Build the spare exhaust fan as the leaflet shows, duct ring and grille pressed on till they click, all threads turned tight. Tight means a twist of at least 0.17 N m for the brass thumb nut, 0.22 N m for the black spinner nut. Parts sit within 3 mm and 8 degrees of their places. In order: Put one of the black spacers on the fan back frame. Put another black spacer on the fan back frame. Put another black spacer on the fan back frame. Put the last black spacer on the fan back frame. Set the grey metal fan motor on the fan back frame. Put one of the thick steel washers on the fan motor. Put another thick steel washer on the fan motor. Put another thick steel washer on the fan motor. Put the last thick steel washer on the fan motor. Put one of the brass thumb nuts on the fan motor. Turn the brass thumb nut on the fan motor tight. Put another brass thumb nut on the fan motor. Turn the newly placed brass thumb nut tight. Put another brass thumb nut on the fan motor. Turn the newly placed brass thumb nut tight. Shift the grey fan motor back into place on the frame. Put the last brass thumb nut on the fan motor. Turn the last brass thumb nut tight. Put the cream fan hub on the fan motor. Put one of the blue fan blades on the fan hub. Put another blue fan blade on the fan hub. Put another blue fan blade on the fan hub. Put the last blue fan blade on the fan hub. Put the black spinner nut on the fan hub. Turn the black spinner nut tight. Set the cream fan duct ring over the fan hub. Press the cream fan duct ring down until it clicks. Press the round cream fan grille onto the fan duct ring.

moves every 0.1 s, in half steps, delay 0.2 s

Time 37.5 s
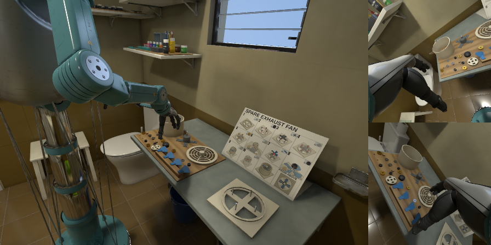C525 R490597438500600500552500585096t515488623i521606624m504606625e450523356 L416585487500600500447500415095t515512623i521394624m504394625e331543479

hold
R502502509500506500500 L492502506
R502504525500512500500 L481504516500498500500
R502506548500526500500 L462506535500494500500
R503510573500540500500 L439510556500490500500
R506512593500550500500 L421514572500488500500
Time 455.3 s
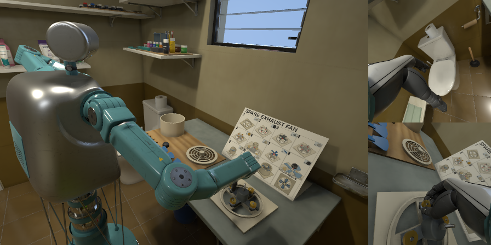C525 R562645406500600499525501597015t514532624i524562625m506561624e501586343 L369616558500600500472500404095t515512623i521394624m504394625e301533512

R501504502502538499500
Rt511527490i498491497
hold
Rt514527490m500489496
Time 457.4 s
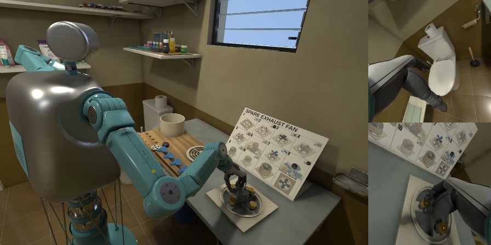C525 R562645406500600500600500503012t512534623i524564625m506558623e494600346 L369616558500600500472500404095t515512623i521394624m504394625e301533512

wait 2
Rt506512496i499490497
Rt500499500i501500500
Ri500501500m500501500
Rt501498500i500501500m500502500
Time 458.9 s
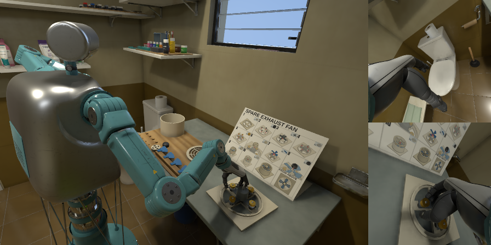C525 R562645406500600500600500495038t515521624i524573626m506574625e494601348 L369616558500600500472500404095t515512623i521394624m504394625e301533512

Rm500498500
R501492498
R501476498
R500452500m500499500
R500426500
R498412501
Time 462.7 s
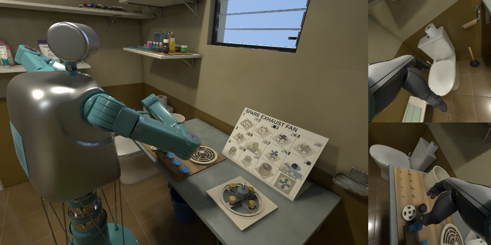C525 R469623485500600500518500598062t515508625i524585626m506585626e509596407 L369616558500600500472500404095t515512623i521394624m504394625e301533512

R500552500
R501534498
R501516498
hold
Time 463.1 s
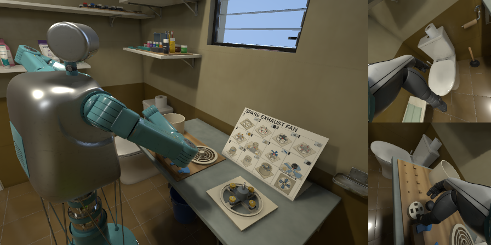C525 R469636486500600499517501599062t515508625i524585626m506585626e507602403 L369616558500600500472500404095t515512623i521394624m504394625e301533512

hold
R500512500
R500526500
R501538498
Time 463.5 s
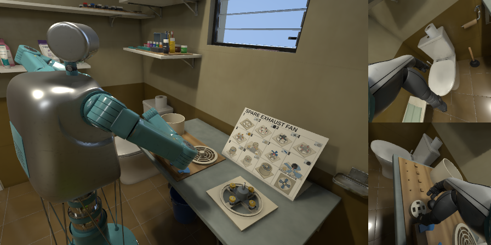C525 R469638485500600500517500599062t515508625i524585626m506585626e506602402 L369616558500600500472500404095t515512623i521394624m504394625e301533512

R500542500502500501500t500503500i500498500m500497500
R500540500t500505500i500496500m500495500
R500530500m500495500
R501516498t500504500i500495500m500495500
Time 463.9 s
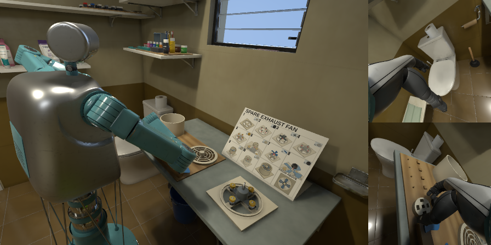C525 R469645485500600500517500598061t515509625i524585626m506585626e505605400 L369616558500600500472500404095t515512623i521394624m504394625e301533512

R500506500t500504500i500495500m500494500
Rt500504500i500495500m500494500
Rt500500499i500499500m500499500
Rt500508499i500497499m500497499
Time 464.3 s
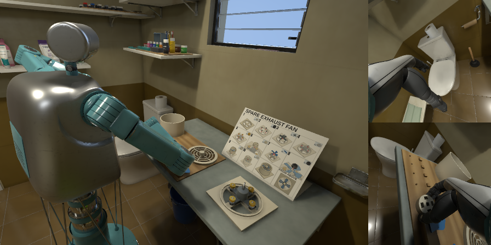C525 R469649485500600500517500598050t515513625i524579626m506578626e504606399 L369616558500600500472500404095t515512623i521394624m504394625e301533512

Rt501516498i499494499m500494498
Rt501521497i499491499m500491497
R500490500i499491499
R500474500t501521496i499489498m500489497
R502450499
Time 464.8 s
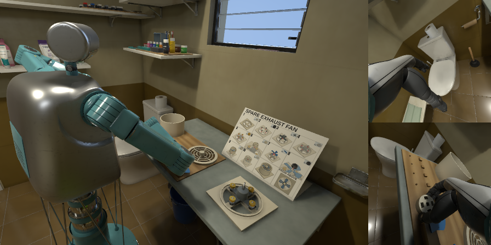C525 R469649485500600500517500598048t515515624i524578625m506577625e504606399 L369616558500600500472500404095t515512623i521394624m504394625e301533512

R505428497
R511414490
R517410484
R533416469
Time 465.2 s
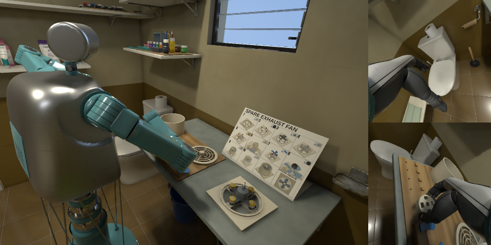C525 R470638485500600501517499598047t515515624i524577625m507577625e506603400 L369616558500600500472500404095t515512623i521394624m504394625e301533512

R554426452
R575446435498502499500e539444415
R590470420e531442384
R595488414500504500500e519440366
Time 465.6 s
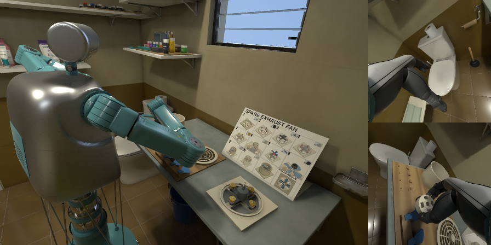C525 R479621477500600501517499598047t515515624i524577625m507577625e512595396 L369617558500600500472500404095t515512623i521394624m504394625e301533512

R598496412
R597496414
R597498414499502502500
R598500412
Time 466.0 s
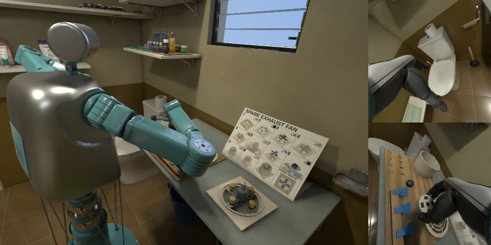C525 R499618459500600501519499598047t515515624i524577625m507577625e517582370 L369617558500600500472500404095t515512623i521394624m504394625e301533512

R598500412498504499500
R597500414
R597500414
R598500412500502500500
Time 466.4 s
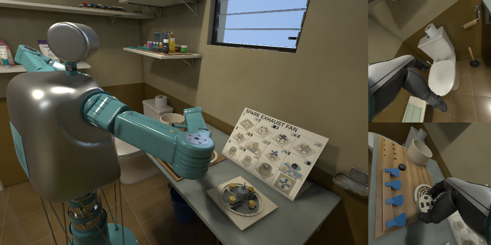C525 R519618441500600500521500598047t515515624i524577625m507577625e511565347 L369616558500600500472500404095t515512623i521394624m504394625e301533512

R598502412500504500500
R598502412
R598504412498502499500
R597504414498502499500
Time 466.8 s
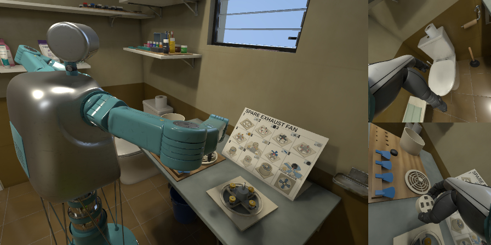C525 R540618423500600500523500597047t515515624i524577625m507577625e505552338 L369616558500600500472500404095t515512623i521394624m504394625e301533512

R597506414
R587508422501502498500
R571514434
R549520455
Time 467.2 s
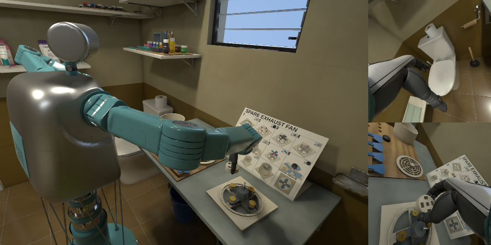C525 R561619405499600500524500597047t515515624i524577625m507577625e504552338 L369616558500600500472500404095t515512623i521394624m504394625e301533512

R527524478
R508522492
R501514498
R500506500
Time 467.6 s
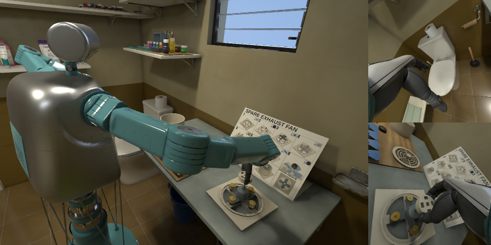C525 R570623397500600501525499597047t515515624i524577625m507577625e507556340 L369616558500600500472500404095t515512623i521394624m504394625e301533512

hold
hold
hold
R501510498
R501522496499500502500
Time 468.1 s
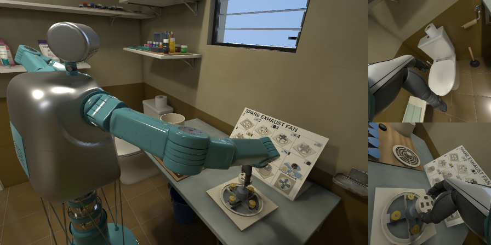C525 R570624397500600500525500597047t515515624i524577625m507577625e507557340 L369616558500600500472500404095t515512623i521394624m504394625e301533512

R502532499
R502532501
R500528500
R498520499
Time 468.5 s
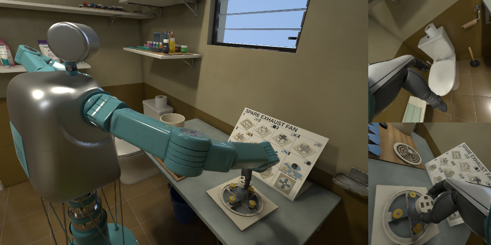C525 R570629397499600500525500597047t515515624i524577625m507577625e508558341 L369616558500600500472500404095t515512623i521394624m504394625e301533512

hold
R500504500
hold
hold
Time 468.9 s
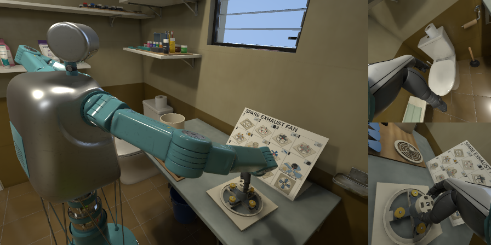C525 R570633397499600500525500597047t515515624i524577625m507577625e508560342 L369616558500600500472500404095t515512623i521394624m504394625e301533512

hold
R500504500500496500500
R500508500500494500500
R499510502501494498500
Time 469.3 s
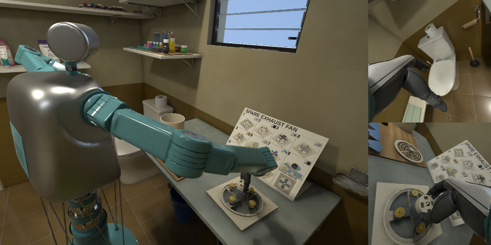C525 R570633397499600500525500597047t515515624i524577625m507577625e508560342 L369616558500600500472500404095t515512623i521394624m504394625e301533512

R500510500501494498500t502516498i499492499m500492498
R500510500t500505500i500497500m500497500
R500506500500498500500t500499500i500501500m500501500
Rt500499500i500501500
